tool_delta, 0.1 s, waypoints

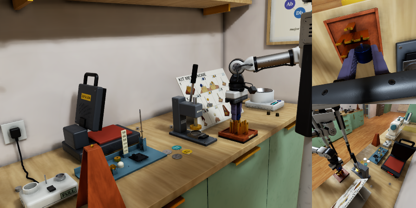R 338 343 1045, -1 100 0, -74 0 -67, 28. Camera 446, -2 24 97, 100 7 0

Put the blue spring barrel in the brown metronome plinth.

R501500502500500500472
